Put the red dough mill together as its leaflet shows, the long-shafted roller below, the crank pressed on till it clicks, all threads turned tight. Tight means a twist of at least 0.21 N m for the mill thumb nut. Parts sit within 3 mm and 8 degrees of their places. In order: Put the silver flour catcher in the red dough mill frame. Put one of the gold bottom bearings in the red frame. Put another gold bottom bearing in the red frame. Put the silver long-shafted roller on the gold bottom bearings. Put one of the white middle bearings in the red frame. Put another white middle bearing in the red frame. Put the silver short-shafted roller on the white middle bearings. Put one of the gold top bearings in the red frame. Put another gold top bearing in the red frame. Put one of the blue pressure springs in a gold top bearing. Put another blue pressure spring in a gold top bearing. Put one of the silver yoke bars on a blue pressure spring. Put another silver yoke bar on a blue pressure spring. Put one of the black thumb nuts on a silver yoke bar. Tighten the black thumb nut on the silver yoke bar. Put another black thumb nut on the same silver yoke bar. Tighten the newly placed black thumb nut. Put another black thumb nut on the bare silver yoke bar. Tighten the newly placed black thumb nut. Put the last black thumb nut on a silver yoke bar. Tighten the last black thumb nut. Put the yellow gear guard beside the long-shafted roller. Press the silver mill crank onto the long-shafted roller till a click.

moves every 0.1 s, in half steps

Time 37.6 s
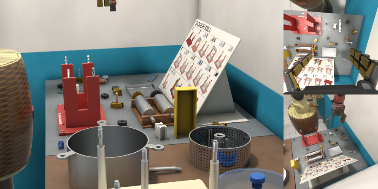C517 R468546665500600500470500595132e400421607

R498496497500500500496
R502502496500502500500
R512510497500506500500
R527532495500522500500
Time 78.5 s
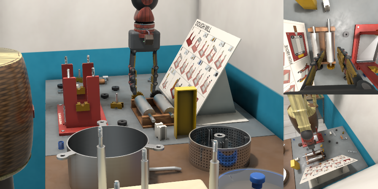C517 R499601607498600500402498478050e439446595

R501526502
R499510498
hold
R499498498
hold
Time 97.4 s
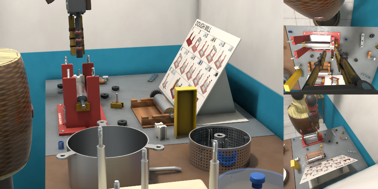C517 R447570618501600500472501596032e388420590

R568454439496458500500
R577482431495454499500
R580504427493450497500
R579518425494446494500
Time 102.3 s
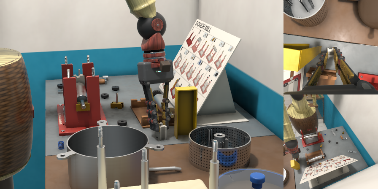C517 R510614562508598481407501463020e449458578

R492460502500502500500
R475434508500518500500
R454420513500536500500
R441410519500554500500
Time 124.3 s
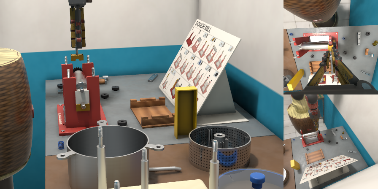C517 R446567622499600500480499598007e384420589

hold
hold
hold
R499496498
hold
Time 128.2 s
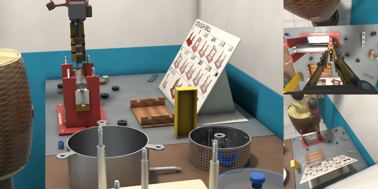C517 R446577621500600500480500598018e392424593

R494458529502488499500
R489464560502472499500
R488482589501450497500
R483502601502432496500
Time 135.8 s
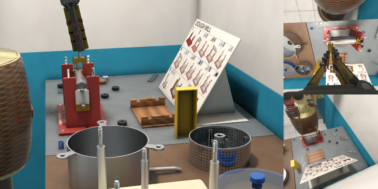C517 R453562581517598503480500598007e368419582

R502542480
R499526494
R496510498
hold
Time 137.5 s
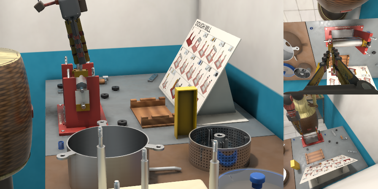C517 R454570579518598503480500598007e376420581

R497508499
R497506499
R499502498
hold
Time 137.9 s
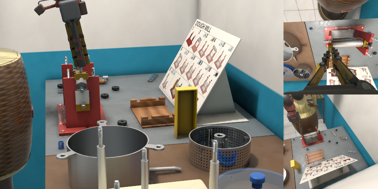C517 R454572580518598503480500598007e378421581

hold
hold
R497508499
R497522499
R499530498
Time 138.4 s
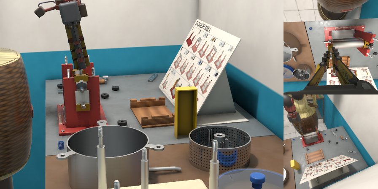C517 R454574580518598503480501598007e381422581

R499530498
R498522497
R496512498
R497504499
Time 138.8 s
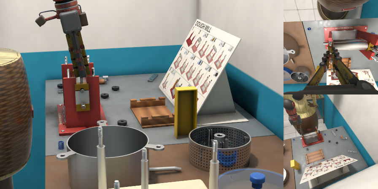C517 R454580579518598503480500598007e386424580

hold
hold
R499498498501500502511
hold
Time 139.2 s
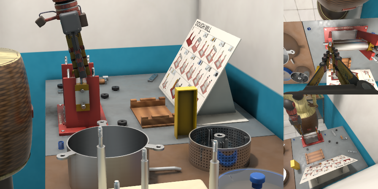C517 R454580579517598503480500598007e386424580

hold
hold
hold
hold
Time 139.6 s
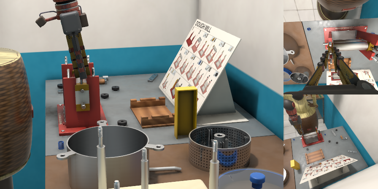C517 R454580579517598504480500598018e387424580

hold
hold
R495480499
R491460496500500500514
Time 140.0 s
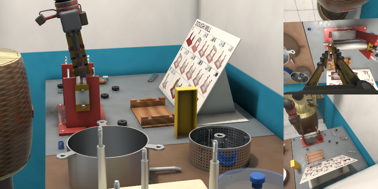C517 R454578579517598503480500598018e385423581

R482432485
R474424471499500503500
R472466445498502508500
R475526422497504511500
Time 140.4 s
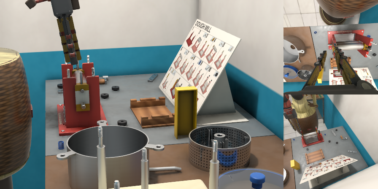C517 R448568571514599503481500598032e372420581

R483568417498506513500
R486582422497506514500
R487590431495506512500
R485594436496504509500
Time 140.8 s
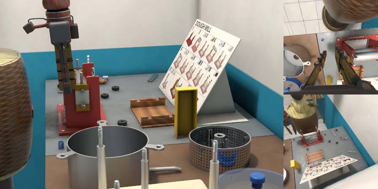C517 R446586556505600502485499599032e392425574

R484596442496504509500
R487594447496504509500
R492586458
R494572471
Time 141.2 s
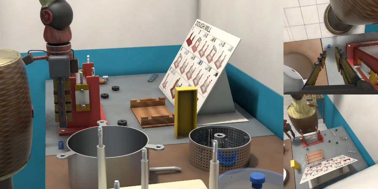C517 R444606545500600501487499599032e411437561

R494550485
R495530496
R496514500
R498502501
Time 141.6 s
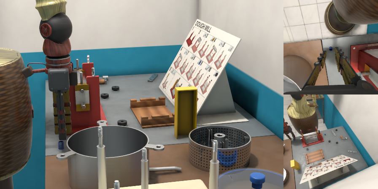C517 R444612544500600500487500599032e417443558

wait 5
R497498502
hold
hold
hold
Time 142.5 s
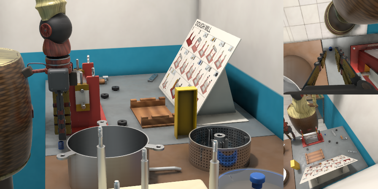C517 R444612544500600500487500599032e417443558

R498512501
R498526501
R498528501
R498520501
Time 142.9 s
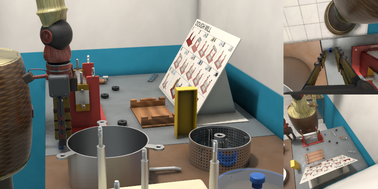C517 R444617544500600500487500599032e420446556

R496510500
hold
hold
R498498501500502500476
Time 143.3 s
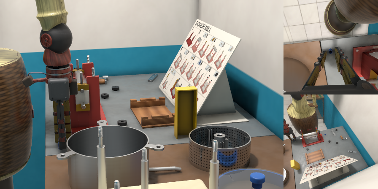C517 R443618544500600500487500599032e421448555

hold
hold
hold
hold
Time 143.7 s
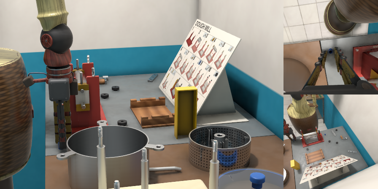C517 R444618544500600500488500599025e421448555

hold
hold
hold
R498496501
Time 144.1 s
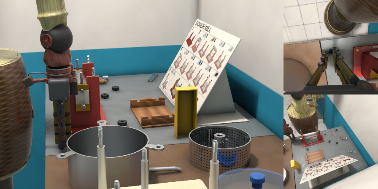C517 R443618544500600500488500599015e421448555

hold
hold
hold
R498480501
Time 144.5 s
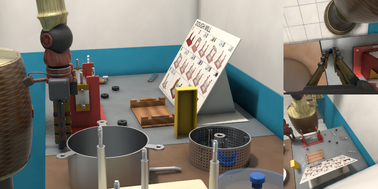C517 R443618544500600500488500599014e421448555

R498458504
R501428509500498500500
R501406518
R508394530500496500500
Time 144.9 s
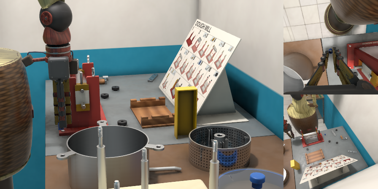C517 R444602547501600500486501599014e412437561

R511394542
R515400552501496502500
R518404561501496502500
R522410568503496501500
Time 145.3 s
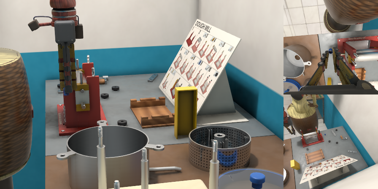C517 R448581558501600498484502599014e395425574

R522416576503496501500
R525424581
R525436581503498501500
R520470569
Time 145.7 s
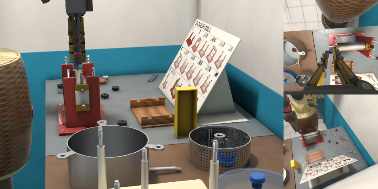C517 R453567575501600498482502598014e384420580

R514504550
R508522525
R504522507
R499512498
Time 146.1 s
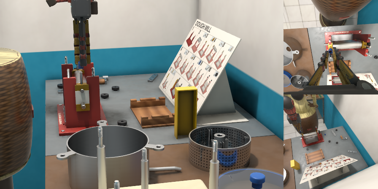C517 R455571580500600500482500598014e388421581

R496502498
hold
hold
hold
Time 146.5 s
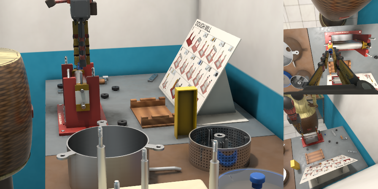C517 R454571580500600500482500598014e388421581

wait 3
R499496498
hold
R499498498
hold
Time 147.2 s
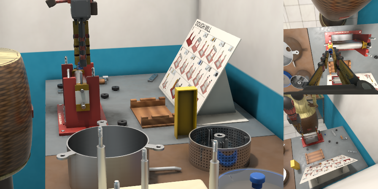C517 R455571580500600500482500598014e389421581

hold
R498508497501498502500
R498518497
R500526496
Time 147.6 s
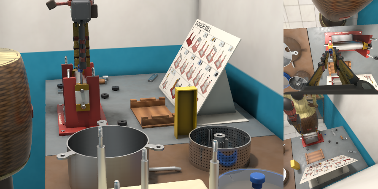C517 R455574580499600500481500598014e391422581

R499530498
R497530499
R497526499
R499520498
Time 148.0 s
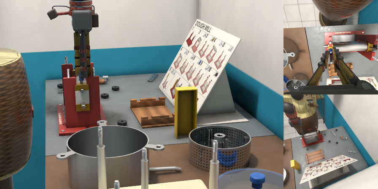C517 R455580580499600500481500598014e397424581

R497514499
hold
hold
hold
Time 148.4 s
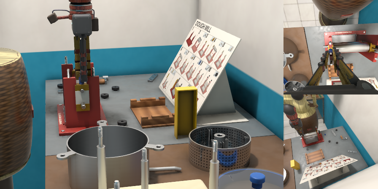C517 R455582580499600500481500598014e399425581

R499498498500500500512
hold
hold
hold
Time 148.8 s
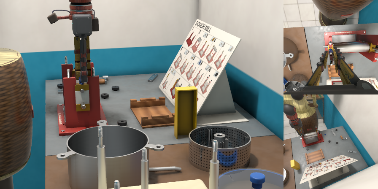C517 R455582579499600500481500598023e399425581

hold
hold
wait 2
R497482499
R497464502500498500506
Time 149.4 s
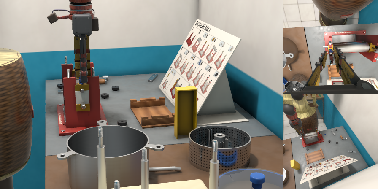C517 R455581579499600500481500598026e398425581

R494438513
R489424528
R483426554
R474442578500498500500
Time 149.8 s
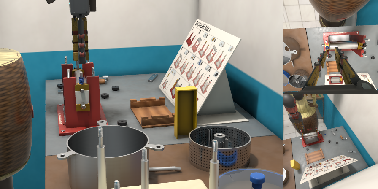C517 R453568586500600500480500598032e384420582

R472460594500496500500
R469474597503496501500
R469488600503496501500
R468500598503494501500
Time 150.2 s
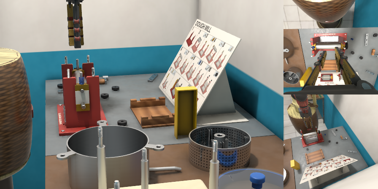C517 R447562606501600499478501597032e377418584

R468516598
R468528596504496502500
R470542590503494501500
R472556582503494501500
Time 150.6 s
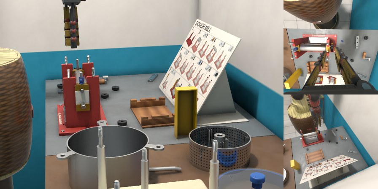C517 R441568627501600499474501596032e383420590

R475570571503496501500
R478580562503496501500
R481588551504496500500
R485594537504496500500
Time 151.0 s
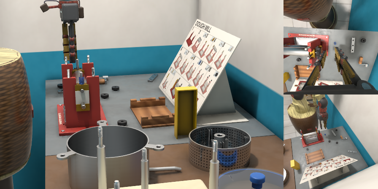C517 R437584641500600499471501596032e395427604

R488598523
R491598517
R493586509
R497568502
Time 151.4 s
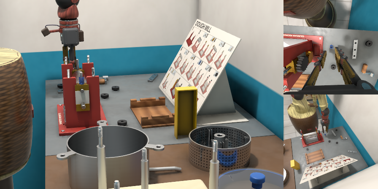C517 R435605646500600499470501595032e407439618

R497546499
R498528497
R498512497
hold
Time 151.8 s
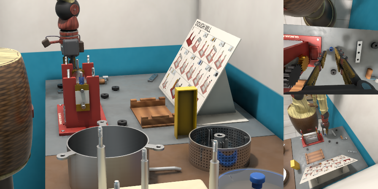C517 R435612646500600500470500595032e411444622

hold
hold
R498510501
R497522502
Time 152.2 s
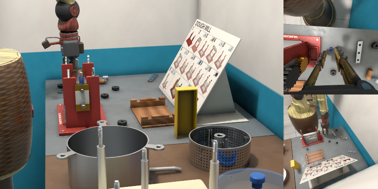C517 R435614646500600500470500595032e411445623

R498526501
R499520498
R498510497
hold
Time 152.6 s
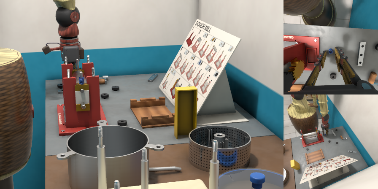C517 R435618646500600500470500595032e414449625

hold
R499498498502500499476
hold
hold
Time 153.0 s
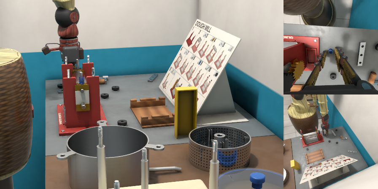C517 R435618646501600501470500595032e414449625

R499496498
hold
hold
hold
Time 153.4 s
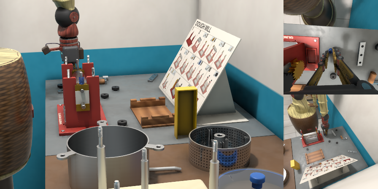C517 R435618646501600501470500595014e414449625

hold
hold
hold
hold
hold
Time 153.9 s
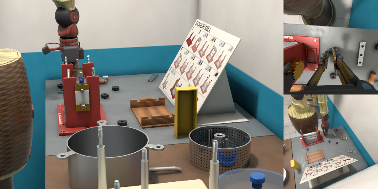C517 R435618646501600501470500595014e414449625

R499482498e489492490
R499462498e479476480
R500432496e465456465
R500408493
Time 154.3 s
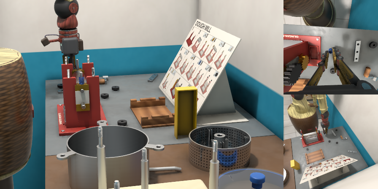C517 R435608646501600501470499595014e409443620

R503396486498504501500
R507394480498506501500
R513396471498506501500
R519400461498508501500
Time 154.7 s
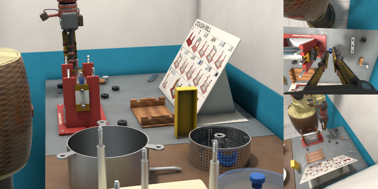C517 R437586641501600501473499596014e397429606

R521406450498508501500
R525412441498508501500
R530420433498508501500
R531434430
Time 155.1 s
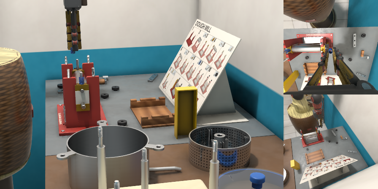C517 R443569629501600502479498598014e385421592

R525472441
R518508459497502499500
R510526478
R504522491
